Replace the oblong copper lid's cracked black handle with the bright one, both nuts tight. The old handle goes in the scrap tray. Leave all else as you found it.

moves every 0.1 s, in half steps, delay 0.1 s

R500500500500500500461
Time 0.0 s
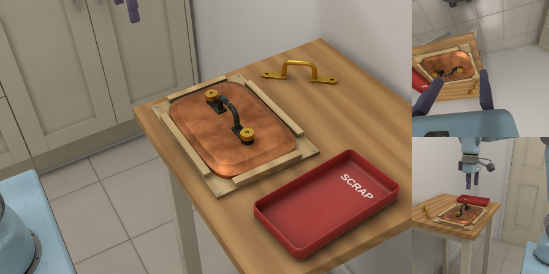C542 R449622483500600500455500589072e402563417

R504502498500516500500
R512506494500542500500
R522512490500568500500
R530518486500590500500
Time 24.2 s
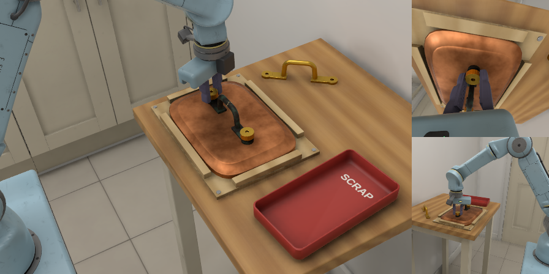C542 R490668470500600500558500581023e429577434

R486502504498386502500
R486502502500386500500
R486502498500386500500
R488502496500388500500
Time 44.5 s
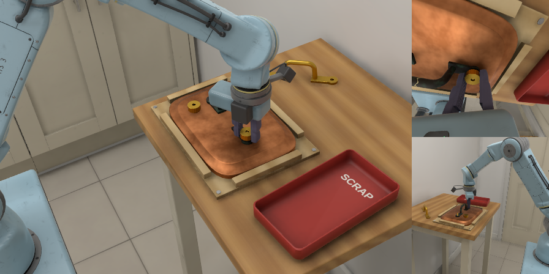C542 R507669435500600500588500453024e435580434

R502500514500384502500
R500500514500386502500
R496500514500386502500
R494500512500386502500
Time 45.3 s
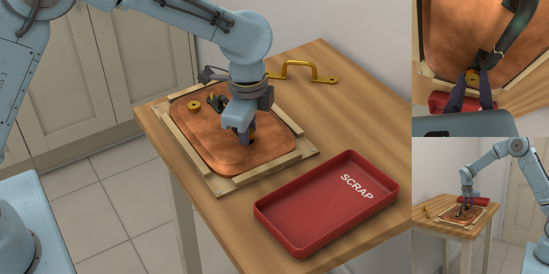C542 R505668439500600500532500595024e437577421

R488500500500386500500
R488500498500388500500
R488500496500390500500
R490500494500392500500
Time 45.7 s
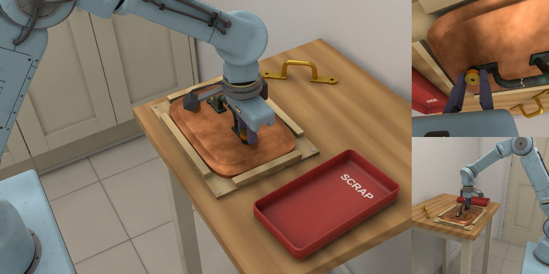C542 R503668439500600500449500586024e438576415

R492500492500390500500
R494500490500390500500
R496500490500392500500
R500500490500392500500
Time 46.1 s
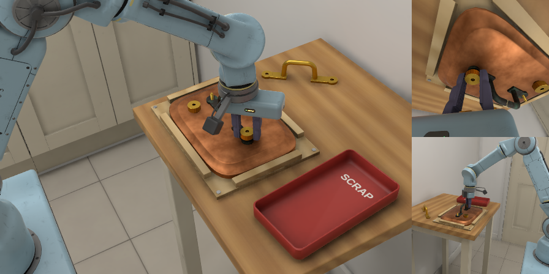C542 R501668437500600500402500521024e438575408

R502500490500390500500
R504500490500390500500
R506500490500390500500
R508500492500392500500
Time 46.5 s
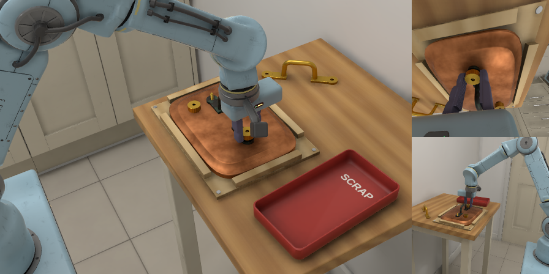C542 R502668435500600500418500443024e440576402

R510500494500390500500
R510500496500398500500e520518464
R510500500500412500500e520518466
R508500500500436500500
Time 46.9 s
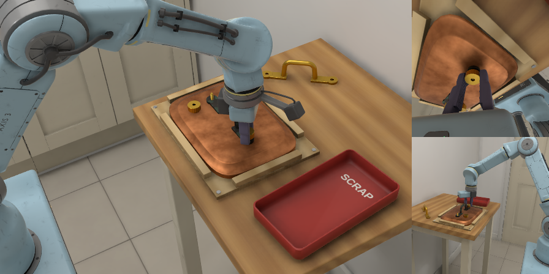C542 R504668433500600500483500401024e443579395

R504500502500468500500
R502500502500492500510
R500500502500500500508
R500500502
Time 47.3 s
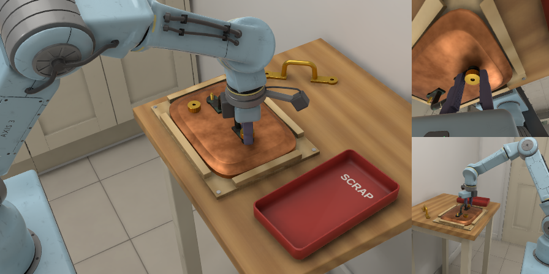C542 R504668433500600500505500400032e445581392

hold
R500494500
R500482496
R500476496
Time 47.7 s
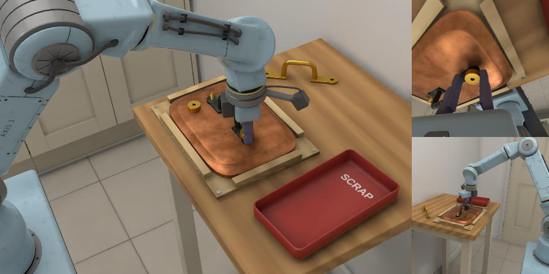C542 R504667433500600500505500400032e445580392

R500486496
hold
hold
hold
R496492500500534500500
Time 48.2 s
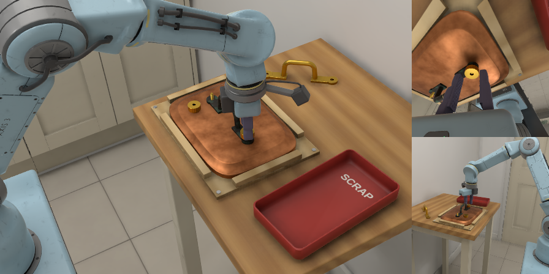C542 R504665432500600500505500400032e443579391

R492484500500570500500
R488486504500592500500
R488494506500602500500
R488498510500604500500
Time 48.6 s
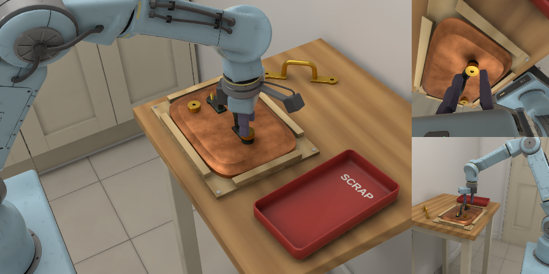C542 R503663432500600500462500408032e440577395

R490498510500604500500
R494500512500604500500
R496500514500604500500
R498500514500602500500
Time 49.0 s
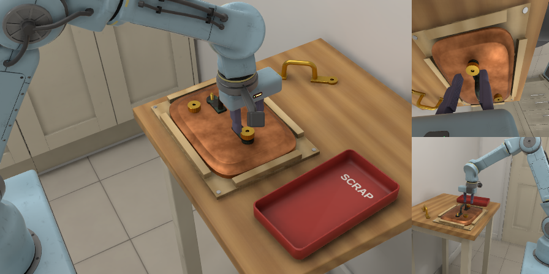C542 R501662435500600500407500462032e437574401

R500500514500604500500
R502500514500606500500
R506500514500608500500
R510500512500608500500
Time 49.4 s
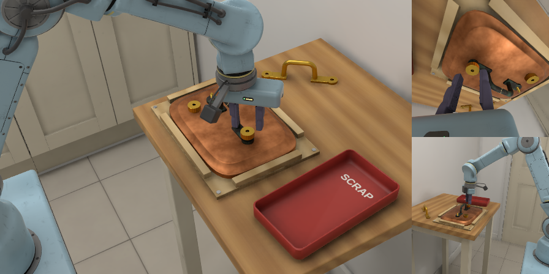C542 R501662438500600500408500540032e436574408

R512500510500606500500
R512500508498608500500
R514500504498610500500e506506522
R516500502500612500500
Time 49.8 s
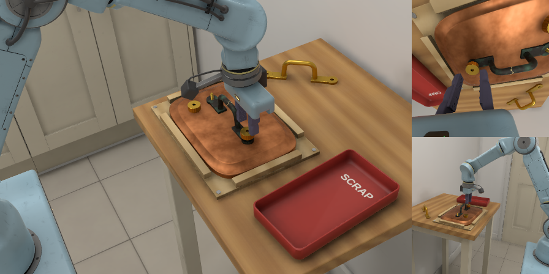C542 R503662440500600500466500594032e436575414

R516500498500614500500
R514500496500612500500
R512500492500612500500
R512500488500612500500
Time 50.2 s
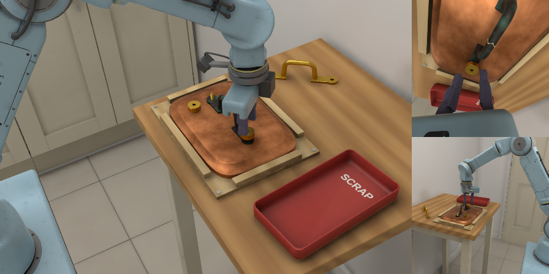C542 R507662440500600500549500587032e437576419

R510500488500614500500
R506502486500614500500
R502500484500612498500
R498500484500612498500
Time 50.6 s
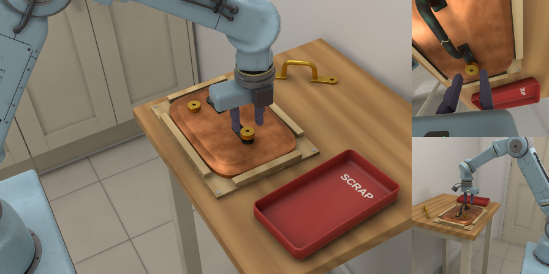C542 R509662437500600500598500520032e436577424

R496500484500614500500
R494500486500614500500
R490500488500612500500
R486500490500612500500e486500524
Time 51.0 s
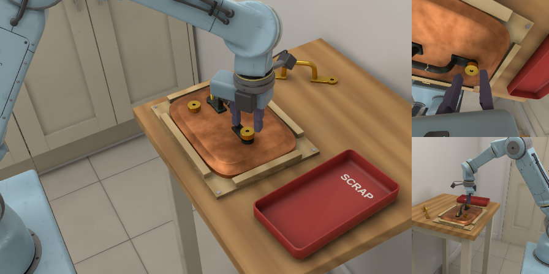C542 R508662434500600500580500440032e434578430

R486502492500612498500e486502526
R486504496500610498500e484504530
R486506500500598500500e488508536
R490506500500576500500e490514546
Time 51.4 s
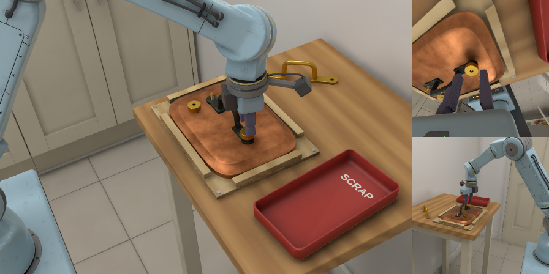C542 R505663432500600500508500400032e431578436

R494504500498540500500e494512534
hold
hold
hold
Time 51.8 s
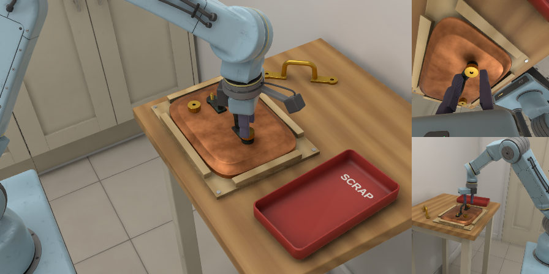C542 R503663432500600500473500404032e430580442

R500514502e502510514
R500526504e506520526
R500526506e506520528
R502516504500500500482e504514520
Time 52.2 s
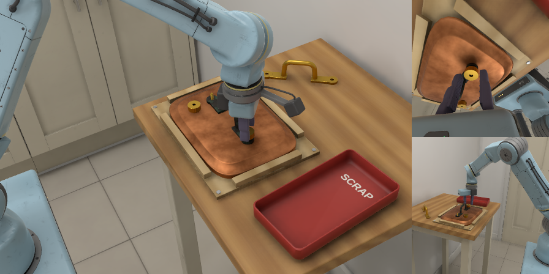C542 R504666433500600500473500404032e431582445

R502508504e502508512
hold
hold
hold
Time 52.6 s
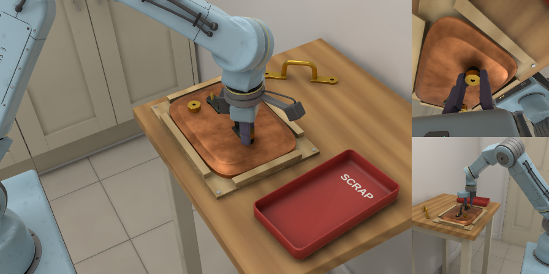C542 R504668433500600500473500404025e431585448

hold
R500500500500494500500
R502500500500466500500
R506500500502434500500
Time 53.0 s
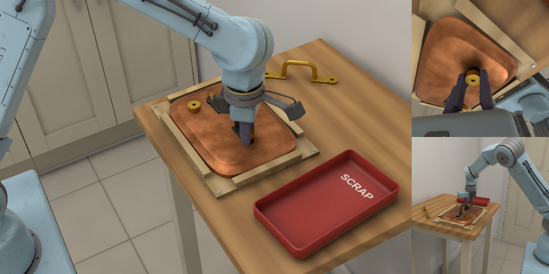C542 R504668433500600500475499403024e431584448

R510500502502408502500
R510500504500392502500
R510500506500388500500
R510500508500388500500
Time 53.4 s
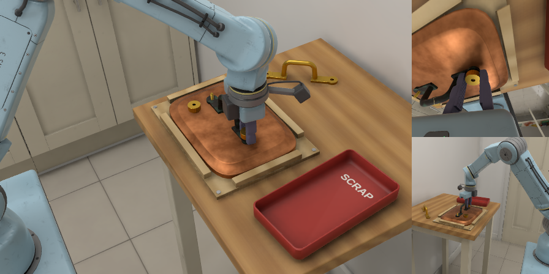C542 R506668434500600500537500407024e433582440

R508500510500386502500
R506500512500386502500
R504500512500386500500
R502500512500386500500
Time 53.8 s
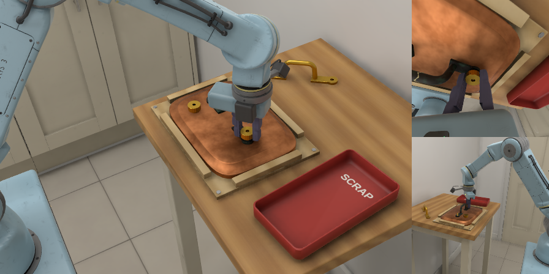C542 R507668435500600500594500467024e436580433

R500500512500388502500
R498500512500386502500
R494500510500386500500
R494500508500386500500
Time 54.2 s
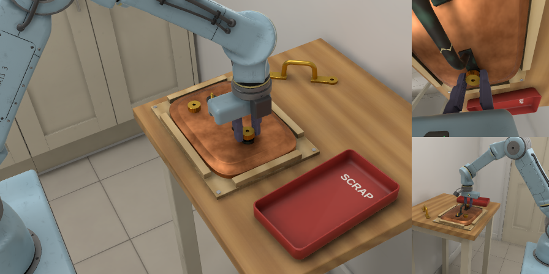C542 R507668438500600500586500550024e437578426

R492500506500386502500
R492500504500386502500
R490500502500386500500
R490500500500388500500
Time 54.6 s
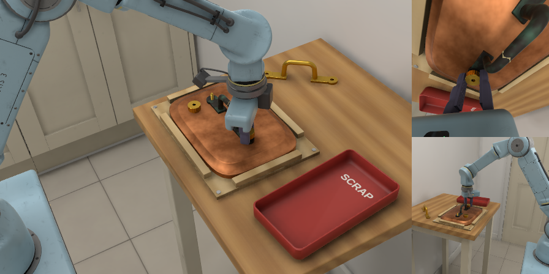C542 R505668439500600500518500598024e438577420

R492500498500388500500
R492500496500386500500
R494500494502386500500
R494500494502390500500
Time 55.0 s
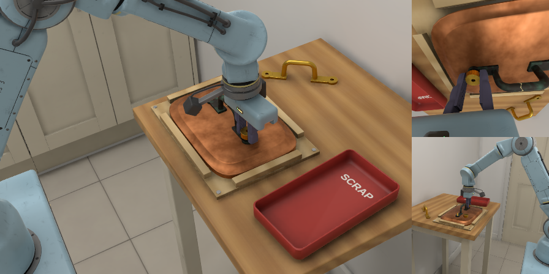C542 R502668438500600500438500578023e438576414

R496500492500390500500
R498500492500392500500
R500500492502392500500
R502500492502392500500
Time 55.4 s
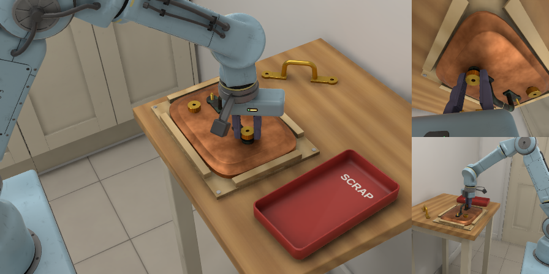C542 R502668436500600500400500507023e439576407

R504500492500390500500
R506500494500392500500
R508500494500392500500
R508500496500392502500
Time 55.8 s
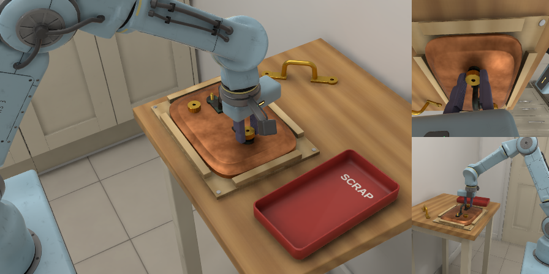C542 R502668434500600500427500432023e441577400

R508500498500400502500
R508500500500416502500
R506500500500440502500
R502500500500472500500
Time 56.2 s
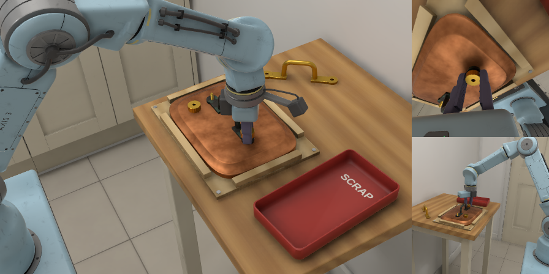C542 R504668433500600500492500400023e444579395

R500500500500494500510
R498500500500500500509
hold
hold
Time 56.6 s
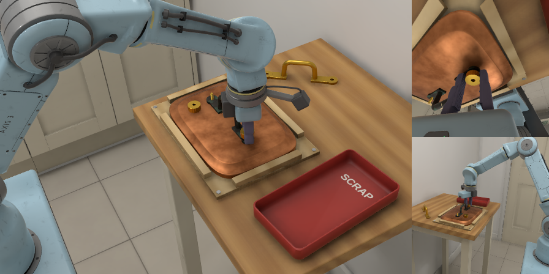C542 R505668433500600500505500400031e444580394

R500492500
R500480496
R500478494
R500488496
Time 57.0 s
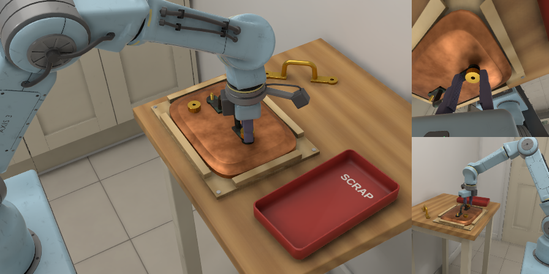C542 R505666433500600500505500400033e443579394

hold
hold
hold
R496492500500534502500
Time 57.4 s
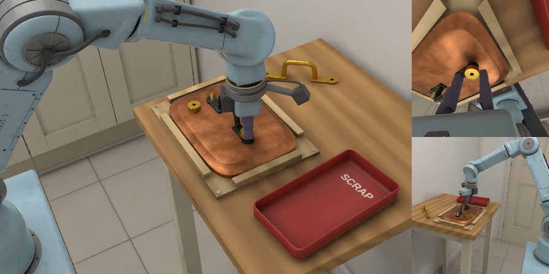C542 R505665432500600500505500400033e443578394

R492484500500570502500
R488486504500592500500
R486494506500602498500
R488498508500604500500
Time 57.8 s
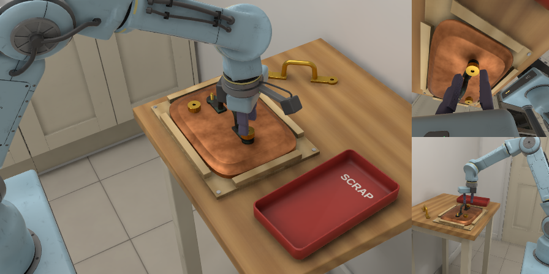C542 R503662433500600500453500412033e440576397

R490498510500604500500
R494500512500604500500
R494500514500602500500e494496520
R498500514500602500500
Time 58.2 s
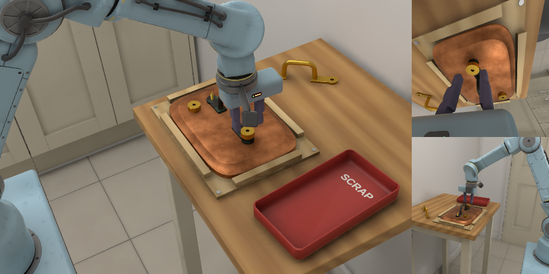C542 R501662435500600500404500472033e436574403

R502500512500602500500
R504500514500602500500
R506500514498604500500
R508500514498606500500
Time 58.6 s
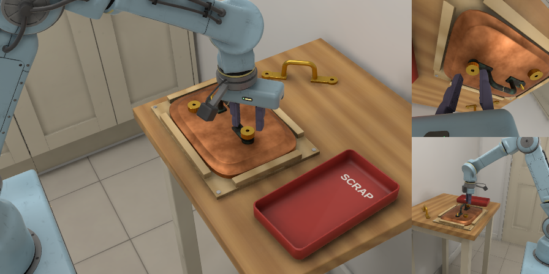C542 R501662438500600500412500547033e435574408

R510500510500606500500
R512500506500608500500
R514500506500610500500
R516502502500614500500
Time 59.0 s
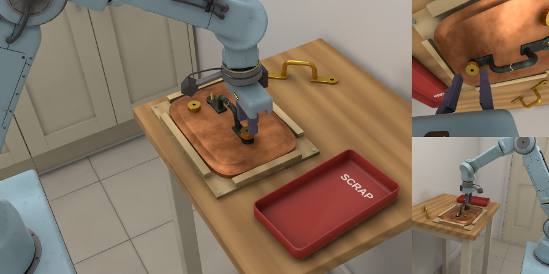C542 R504662440500600500474500597033e435574414

R516500498500612500500
R516500496500612500500
R514500492500612500500
R512500488500612500500
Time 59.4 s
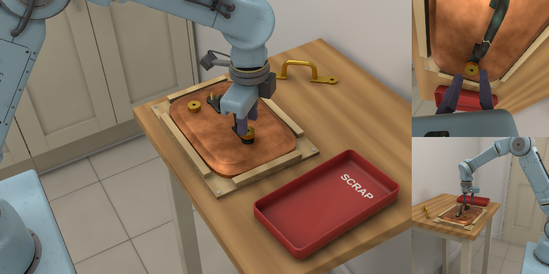C542 R507662440500600500556500583033e436576420

R508500488500612500500
R506500486500612500500
R502500484500614500500
R500500484500612500500e494502518
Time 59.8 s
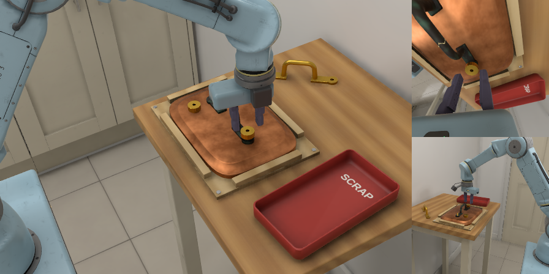C542 R509662437500600500599500512033e436577426

R496500486498612500500e492502518
R494500486498612500500e490502524
R490500488500612498500
R488500490500614498500
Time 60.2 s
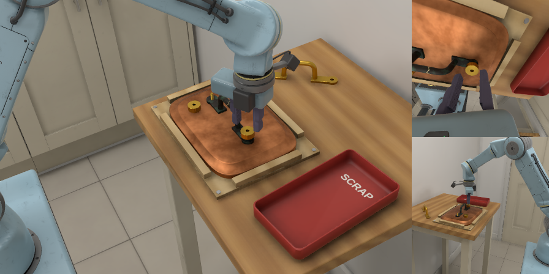C542 R508662434500600500575500434033e434578431

R486502492500614498500
R486504496500610500500
R486506498500596500500
R488508500500578498500e488516546
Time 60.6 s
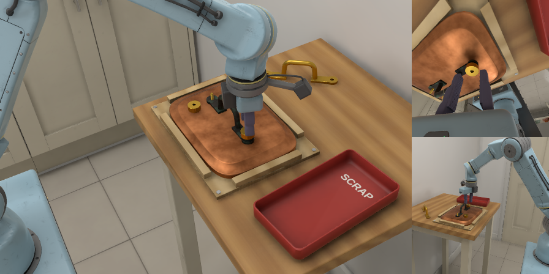C542 R505662432499600500501500400033e431579438

R492504502500544498500e492514536
R498502502500514500500
hold
hold
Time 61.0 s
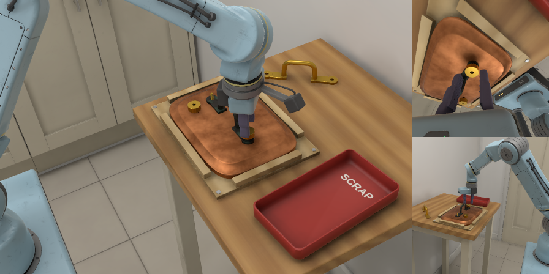C542 R504663432500600500473500404033e430581445

R500514500e504510514
R500524500e506520526
R502524504e506520526
R502514506500500500482e504516520
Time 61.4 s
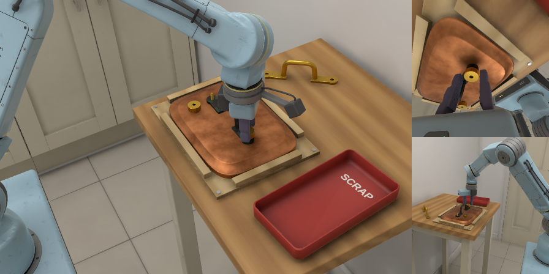C542 R504667433500600500473500404033e430583447

hold
R500502502
hold
hold
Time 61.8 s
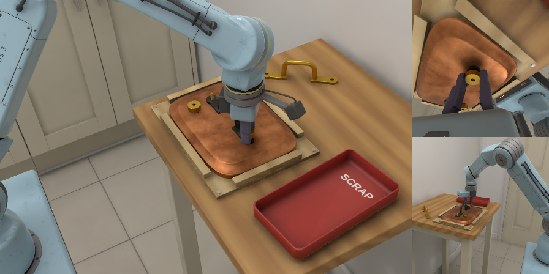C542 R504668433500600500473500404025e431586450

hold
R500502500500494500500
R502502500500466500500
R506502500500434500500
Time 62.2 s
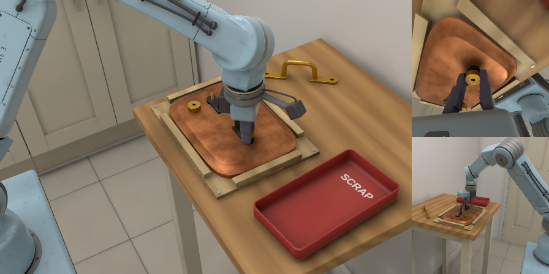C542 R504668433500600500478500402024e431586450

R510502500500408502500
R510502502500392502500
R510502506500386502500
R508502506500386500500
